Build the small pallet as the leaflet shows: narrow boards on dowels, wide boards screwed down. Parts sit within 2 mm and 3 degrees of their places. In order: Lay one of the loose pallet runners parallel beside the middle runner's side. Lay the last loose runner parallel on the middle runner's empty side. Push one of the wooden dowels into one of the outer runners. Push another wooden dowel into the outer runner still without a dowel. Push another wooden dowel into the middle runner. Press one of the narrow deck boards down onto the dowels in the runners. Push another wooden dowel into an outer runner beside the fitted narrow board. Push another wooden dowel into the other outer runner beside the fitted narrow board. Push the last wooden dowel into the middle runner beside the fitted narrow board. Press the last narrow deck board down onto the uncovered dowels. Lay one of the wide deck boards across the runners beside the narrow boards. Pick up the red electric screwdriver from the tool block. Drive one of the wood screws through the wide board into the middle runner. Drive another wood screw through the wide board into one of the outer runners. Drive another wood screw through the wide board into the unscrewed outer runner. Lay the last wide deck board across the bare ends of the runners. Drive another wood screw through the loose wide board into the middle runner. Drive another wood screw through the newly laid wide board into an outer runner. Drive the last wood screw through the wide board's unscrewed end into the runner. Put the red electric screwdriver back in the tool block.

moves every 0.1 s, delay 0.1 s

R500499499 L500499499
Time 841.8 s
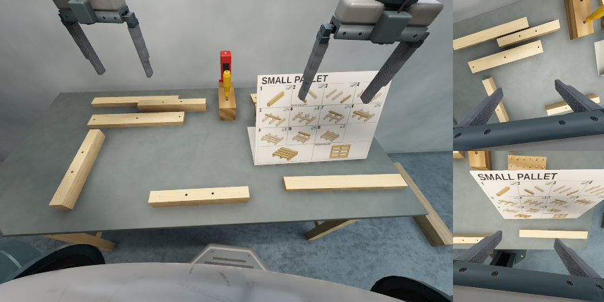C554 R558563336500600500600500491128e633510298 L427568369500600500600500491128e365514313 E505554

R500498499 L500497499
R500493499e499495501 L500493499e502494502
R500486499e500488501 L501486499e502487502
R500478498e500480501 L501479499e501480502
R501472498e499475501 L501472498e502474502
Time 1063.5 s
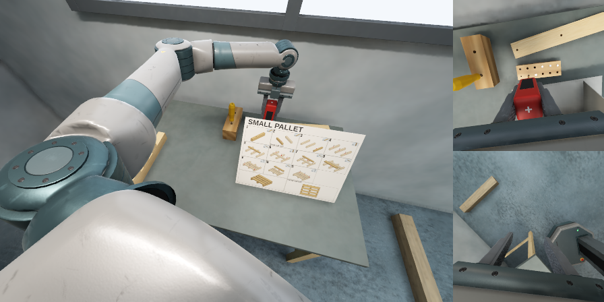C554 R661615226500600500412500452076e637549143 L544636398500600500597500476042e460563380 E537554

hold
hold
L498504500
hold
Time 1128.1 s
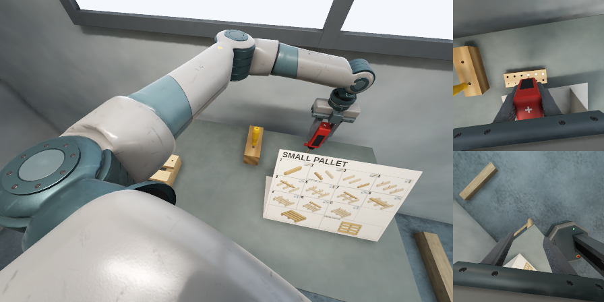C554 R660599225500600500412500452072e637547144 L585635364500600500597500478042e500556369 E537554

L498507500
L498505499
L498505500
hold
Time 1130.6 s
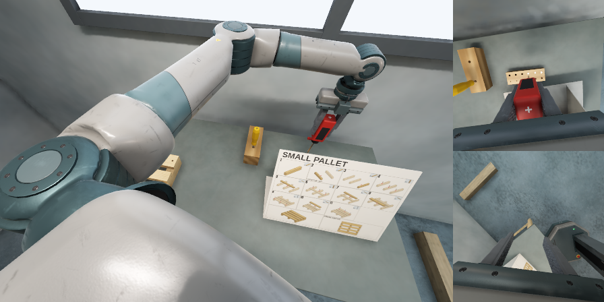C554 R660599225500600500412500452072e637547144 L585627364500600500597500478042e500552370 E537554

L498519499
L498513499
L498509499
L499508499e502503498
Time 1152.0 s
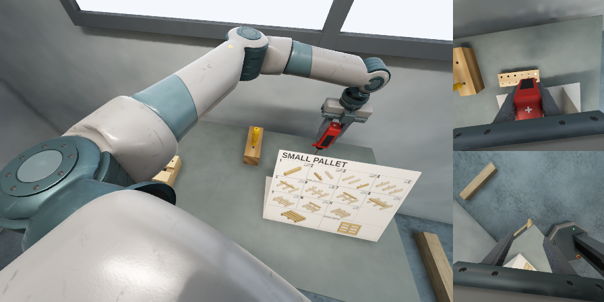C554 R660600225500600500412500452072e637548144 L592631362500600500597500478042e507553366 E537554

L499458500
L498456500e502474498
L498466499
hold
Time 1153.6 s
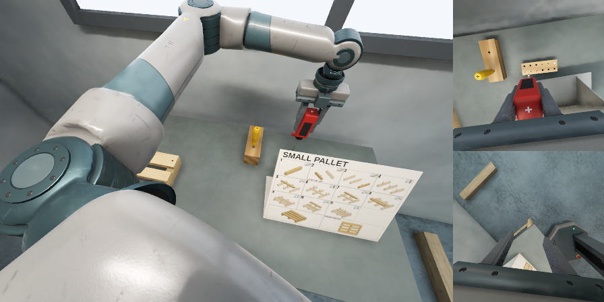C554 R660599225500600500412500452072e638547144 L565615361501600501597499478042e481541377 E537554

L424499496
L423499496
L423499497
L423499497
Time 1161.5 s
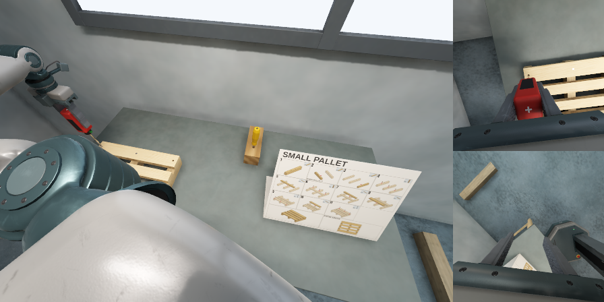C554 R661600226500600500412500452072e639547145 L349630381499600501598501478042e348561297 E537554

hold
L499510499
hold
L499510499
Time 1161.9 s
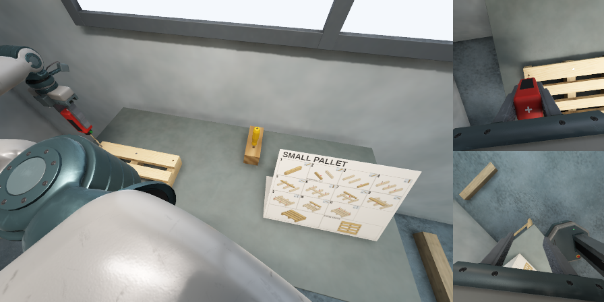C554 R661600226500600500412500452072e639547145 L349630381499600501598501478042e348561297 E537554

L499510499
L499510499
L499510499
L499510499
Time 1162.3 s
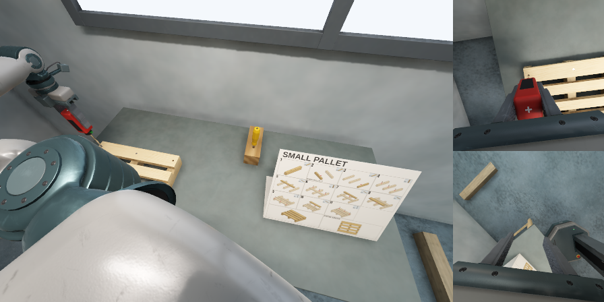C554 R661600226500600500412500452072e639547145 L349631381499600501598501479042e348561297 E537554

L499510499
L499510499
L499511499
hold
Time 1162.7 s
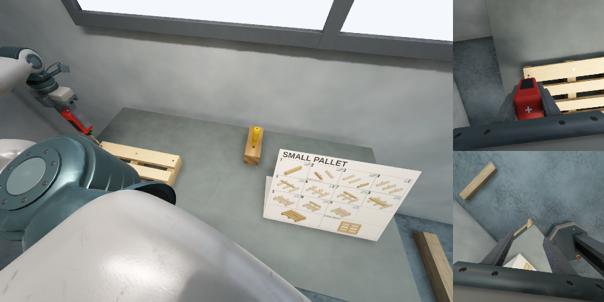C554 R661600226500600500412500452072e639547145 L349631381499600501598501479042e348561297 E537554

hold
L499511499
hold
L499511500
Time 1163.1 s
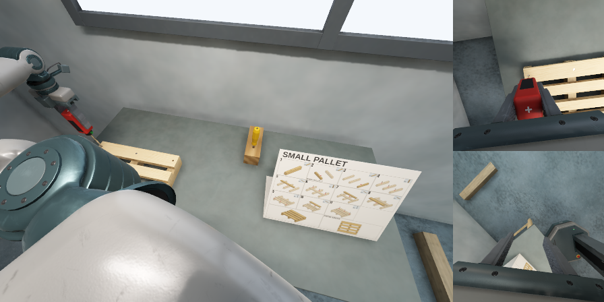C554 R661600226500600500412500452072e638547146 L349631381499600501598501479042e348561297 E537554

hold
L499511500
L499511499
L499511499
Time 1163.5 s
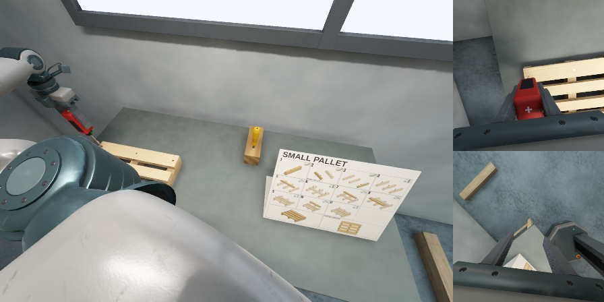C554 R661600226499600500412500452072e638547146 L349631381499600500598501479042e348561297 E537554

L499512499
hold
hold
hold
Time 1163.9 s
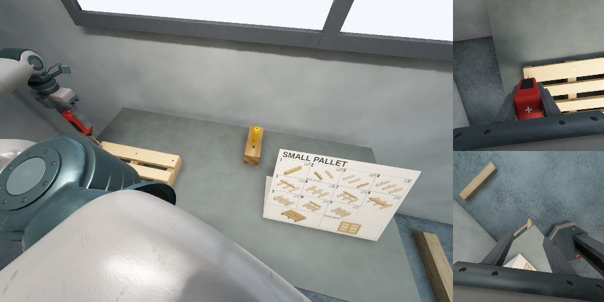C554 R661600226499600500412500452072e638547146 L348632381499600501598502479042e348561297 E537554

L499512499
hold
L499512499
hold
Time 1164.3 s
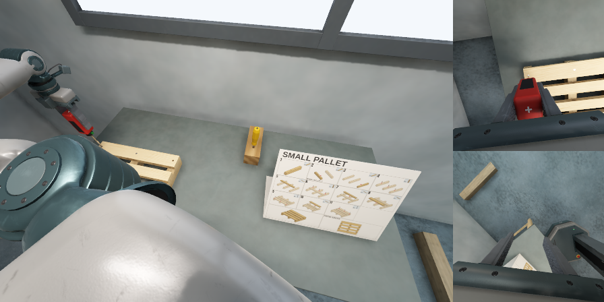C554 R661600226499600500412500452072e638547146 L349632381499600501598502479042e348561297 E537554

hold
hold
hold
hold
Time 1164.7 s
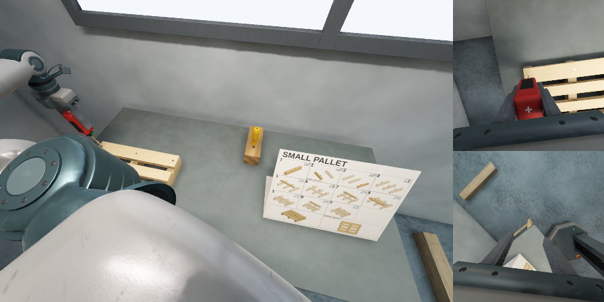C554 R661600226499600500412500452072e638547146 L349632381499600501598502479042e348561297 E537554

L499511499
L500505499
L504490498
L515479496e499498497
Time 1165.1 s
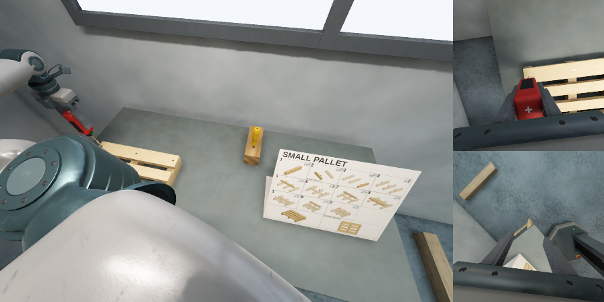C554 R661600226500600500412500452072e639547145 L349632381499600501598502479042e348561296 E537554

L536475494e499497497
L556478491e500499500
L567484490e501499505
L572488490e502500509
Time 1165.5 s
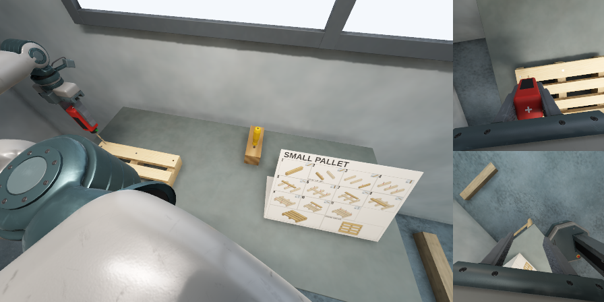C554 R661599225500600500412500452072e639547145 L361626379500600500597500478042e348560295 E537554

L573490491e503500514
L573491491
L573491490
L574491490e507496528
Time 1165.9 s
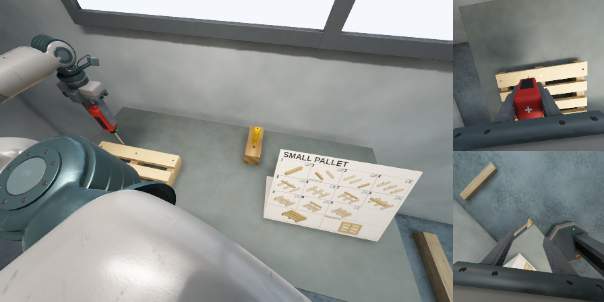C554 R661599225500600500412500452072e639547145 L381623377499600500597501478042e349560298 E537554

L574491490e509495533
L574491490e511495537
L573491490e515493543
L574490490e518492547
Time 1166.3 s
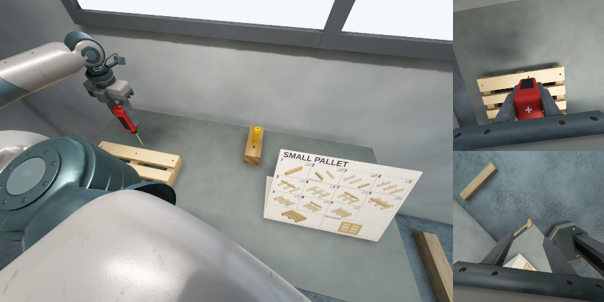C554 R661599225500600500412500452072e639547145 L408621374499600500597501478042e351558308 E537554

L574490490e522488552
L574490490e527487555
L573491490e532486558
L573491490
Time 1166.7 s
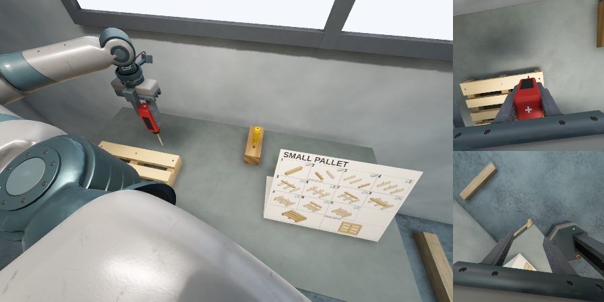C554 R661599225500600500412500452072e639547145 L431618371499600500597501478042e358555324 E537554

L573491490
L573491490
L573491490
L573491490
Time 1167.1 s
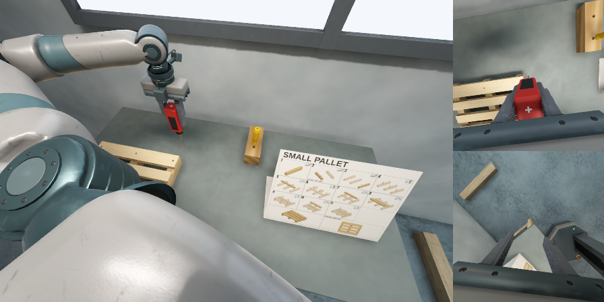C554 R661599225500600500412500452072e639547144 L455616368499600500597501478042e371550344 E537554

L573491491e565482554
L573491490e569481550
L573490490e571479545
L572490490
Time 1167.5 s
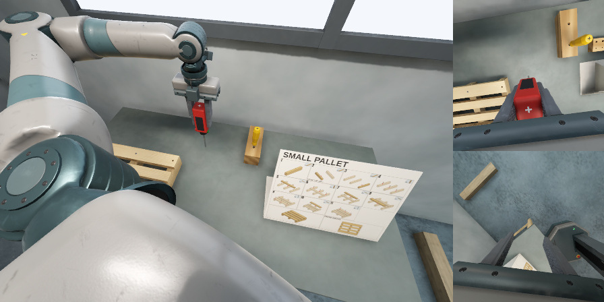C554 R660599225500600500412500452072e639547144 L476614366499600500597501478042e391544362 E537554

L572490491
L572491491
L572493491
L573496492
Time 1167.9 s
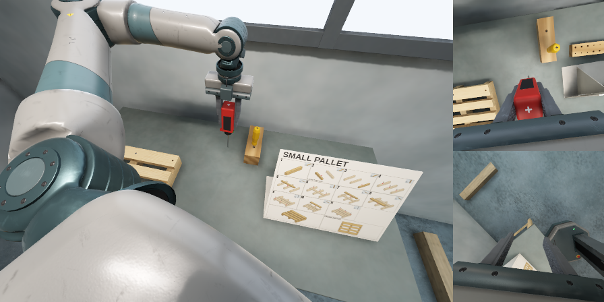C554 R660599225500600500412500452072e638547144 L499611363499600500597501478042e415538374 E537554

L573500493e578494515
L573505495e578496510
L572509497
L571512498
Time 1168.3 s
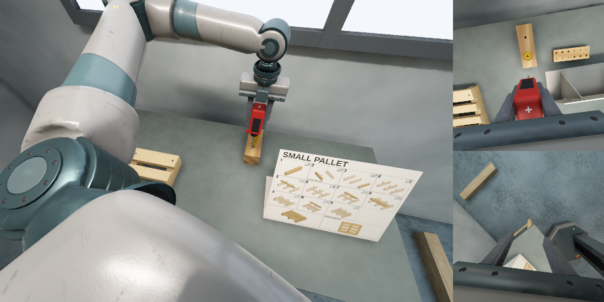C554 R660599225500600500412500452072e638547144 L523611361499600500597501478042e440536380 E537554

L571513499
L571513499
L570513499
L570513499e570510487
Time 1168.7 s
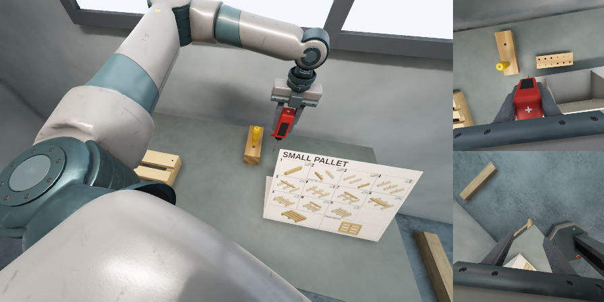C554 R660599225500600500412500452072e638547144 L546615360499600499597501478042e464538380 E537554

L570514500e570510483
L571514500e569511479
L571514500e568514475
L570514500e567516471
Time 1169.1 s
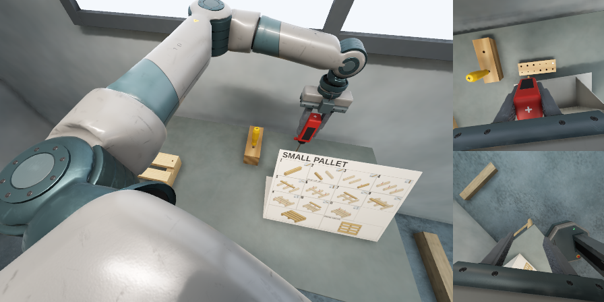C554 R660599225500600500412500452072e638547144 L569620360499600499597501478042e487542375 E537554

L567514501e564518468
L559517501e558517467
L545522501
L529523501
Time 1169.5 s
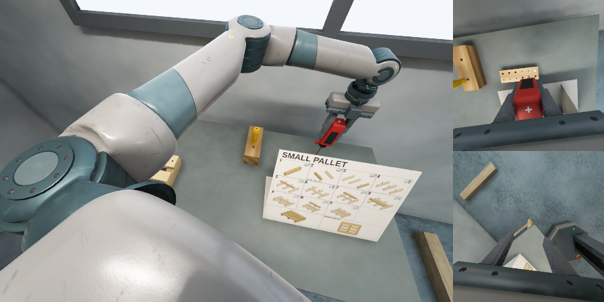C554 R660600225500600500412500452072e637547144 L594627360499600499597501478042e507547366 E537554

L514516502
hold
L500502501
hold
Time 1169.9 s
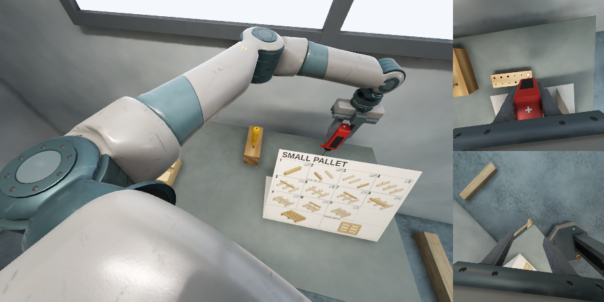C554 R660599225500600500412500452072e637547144 L599632360500600500597500478042e515551361 E537554

hold
hold
hold
L497497500
